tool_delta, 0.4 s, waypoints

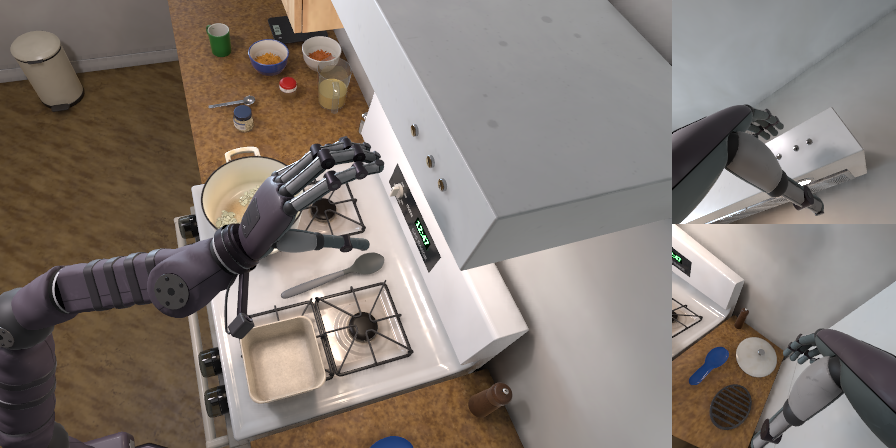R 88 705 -125, 0 100 0, 96 0 29, 114, tips 15 -24 137, 21 109 141, 4 109 141, -13 110 136, -28 111 118. L 68 461 311, 96 5 28, -1 99 -14, 114, tips 28 17 140, 21 -115 139, 4 -112 141, -13 -111 136, -28 -111 118. Camera 1205, 7 85 53, 100 -8 0

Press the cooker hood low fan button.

R500500500500500500500 L500500500500500500417t538367444i505463478m500446480r494451476l487476479
